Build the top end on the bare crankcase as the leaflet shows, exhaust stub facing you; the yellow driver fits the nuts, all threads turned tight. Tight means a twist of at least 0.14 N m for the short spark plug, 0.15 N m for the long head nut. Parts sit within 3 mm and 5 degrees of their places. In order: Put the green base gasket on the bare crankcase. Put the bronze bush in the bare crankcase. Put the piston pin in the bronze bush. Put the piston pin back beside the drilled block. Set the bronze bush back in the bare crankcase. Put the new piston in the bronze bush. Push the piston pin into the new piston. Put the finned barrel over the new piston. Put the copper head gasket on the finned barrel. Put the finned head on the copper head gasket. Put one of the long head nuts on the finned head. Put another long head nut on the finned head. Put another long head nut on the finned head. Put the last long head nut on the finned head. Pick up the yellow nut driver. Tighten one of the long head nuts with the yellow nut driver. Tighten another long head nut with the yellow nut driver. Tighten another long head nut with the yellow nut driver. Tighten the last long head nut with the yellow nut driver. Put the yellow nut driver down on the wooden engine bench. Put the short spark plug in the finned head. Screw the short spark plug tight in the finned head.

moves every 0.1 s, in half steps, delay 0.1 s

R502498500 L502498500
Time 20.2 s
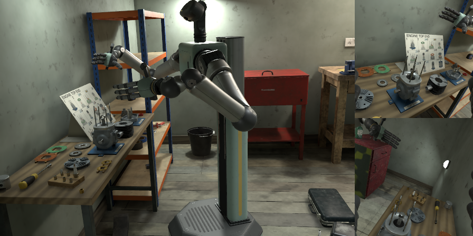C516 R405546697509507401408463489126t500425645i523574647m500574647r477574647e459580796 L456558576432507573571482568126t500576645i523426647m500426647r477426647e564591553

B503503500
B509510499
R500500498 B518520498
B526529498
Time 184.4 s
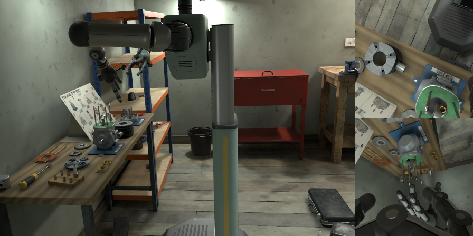C516 R442561710467570437589500454057t500443644i523460542m500518654r477460539e536527774 L426580656530590530521524405126t500576645i523398629m500426647r477397629e415504561

Rt500497500
Rt500497500m500504501
Rm500504501
Rt500498500
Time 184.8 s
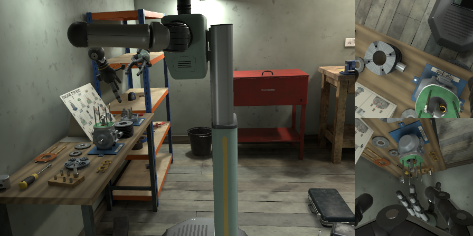C516 R442561710467570437589500454064t500440645i523460542m500522655r477460539e537527774 L426580656530590530521524405126t500576645i523398629m500426647r477397629e415504561

Rt500498500m500504500
Rt500498500m500504500
Rt500498500
Rt500498500m500504500 L502500490500502502500t500498500m500502500
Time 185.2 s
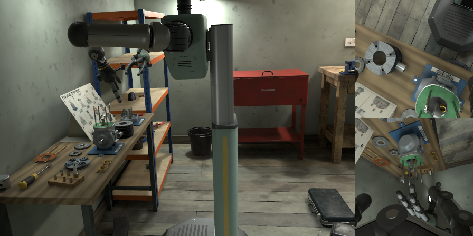C516 R441561710467570437589500454070t500439645i523460542m500526655r477460539e536527774 L425580656531590530521524405126t500576645i523398629m500426647r477397629e415504561

Rt500498500m500504500 L500508471499508504500t500494500m500506500
Rt500498500 L497518448499514506500t500491500m500509500
Rt500498500m500504500 L493530421498522510500t500490499m500510499
Rt500498500m500504500 L491538402497530512500t500490499m500510499
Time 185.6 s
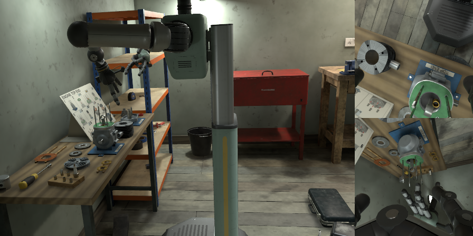C516 R442561710467570437589500454076t500437645i523460542m500530655r477460539e536527774 L424584646529592526510524403113t500567646i523398629m500436647r477397629e416504555

Rt500498500 L491538395497532512500t500492500m500510500e517492444
Rt500498500m500504500 L491538395497530514500t500493500m500510500
Rt500498500m500504500 L490538397495530513500t500494500m500511500
L490540397495532511500t500494499m500512500
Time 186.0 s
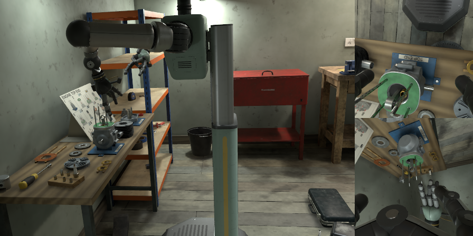C516 R442561710467570437589500454083t500434645i523460542m500535655r477460539e536527774 L422593623525595517485522404092t500558645i523398629m500448647r477397629e420504541

Rt500499500m500504500 L486540398495532513500t500493499m500512500
Rm500504500 L477540401495532513500t500492500m500512500
L458540413494532509500t500492500m500511500e511498478
Rm500504500 L439542423494532507500t500491500m500511500e503500497
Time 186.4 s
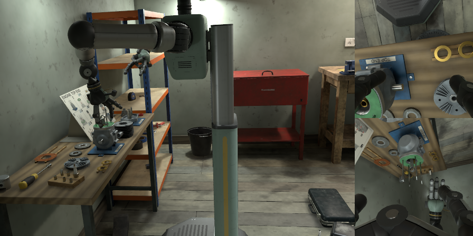C516 R442561710467570437589500454088t500433645i523460542m500539655r477460539e536527774 L416602602521597509460517410070t500550645i523398629m500462647r477397629e425505532

Rm500504500 L430540429494532507500t500491500m500512500e498500502
Rm500504500 L430540427492532507500t500491500m500512500
Rm500504500 L430540429492532508500t500491500m500512500
Rm500504500 L430542427492532508500t500490500m500505500
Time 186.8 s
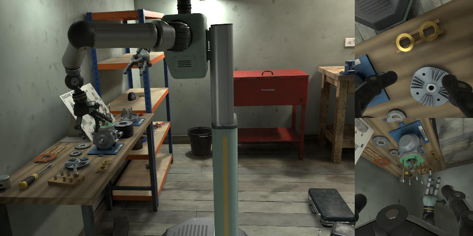C516 R441561710467570437589500454092t500433645i523460542m500543655r477460539e537527774 L400612586517598500439510421047t500541645i523398629m500476647r477397629e424505533

Rm500504500 L430538429492532507500t500489500m500505500
Rm500504500 L430540429492532507500t500488500m500503500
Rm500504500 L430540427492532507500t500488500m500503500
Rm500504500 L435538432492530507500m500501500
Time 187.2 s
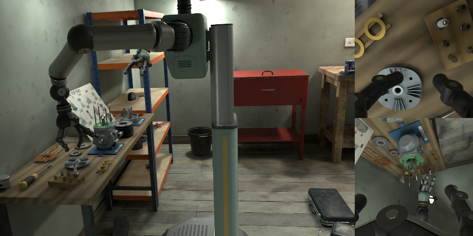C516 R442561710467570437589500454097t500433645i523460542m500548655r477460539e537527774 L384621571512599491422504438030t500529645i523398629m500481647r477397629e422508537

Rm500504499 L449530446495524505500t500497499i500501501m500506498r500501501
Rm500504499 L467518464497518505500t500498500i500500499m500501500r500500499e495520505
Rm500504499 L486508480t500496500
Rm500504499 Lt500497500i500500499m500502500r500500499
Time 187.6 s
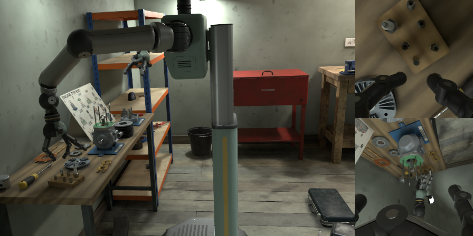C516 R442561710467570437589500454102t500433645i523460542m500552654r477460539e537527774 L376626562508599487414500449023t500524645i523399630m500483646r477400631e421512538

Rm500504499 Lt500499500i500499499m500499500r500498498
Rm500504499 L502498500t500498500
Rm500504499 Li500499500r500498498
Rm500504499 Li500500501
Rm500504499 L502498500
